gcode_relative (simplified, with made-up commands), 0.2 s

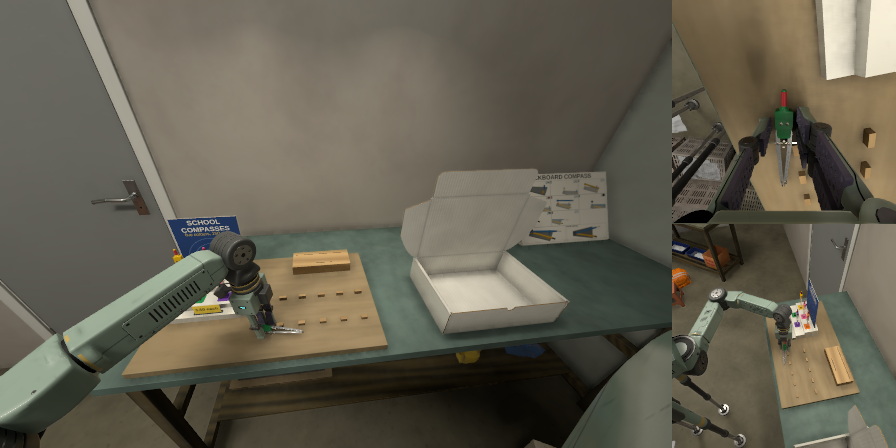R 649 -78 40, -6 -7 -100, 80 -60 0, 30. Base. Camera 233 -47 569, 74 -45 -51, -52 -85 0

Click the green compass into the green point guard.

G91 G1 X0.0 Y0.1 Z-1.0 A0.0 B0.0 C0.0 S0.0
